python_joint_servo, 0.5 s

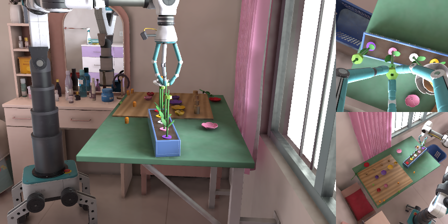R joints 77 86 -77 82 89 -89 -65, 433 -717 1026, 1 0 -100, 49 87 1, 16, tips 0 -13 198, 11 7 199, -14 8 199. Torso joints 437. Base. Camera 22 -1792 1253, 35 89 -28, 93 -36 2
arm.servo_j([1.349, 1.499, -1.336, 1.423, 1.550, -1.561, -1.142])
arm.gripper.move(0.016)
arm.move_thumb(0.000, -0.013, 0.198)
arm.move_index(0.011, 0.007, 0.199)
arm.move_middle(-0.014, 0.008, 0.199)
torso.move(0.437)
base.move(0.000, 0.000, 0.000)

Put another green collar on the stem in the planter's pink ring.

arm.servo_j([1.324, 1.497, -1.348, 1.419, 1.553, -1.524, -1.143])
arm.gripper.move(0.001)
arm.move_thumb(-0.001, -0.005, 0.196)
arm.move_index(-0.003, 0.002, 0.194)
arm.move_middle(0.002, 0.001, 0.193)
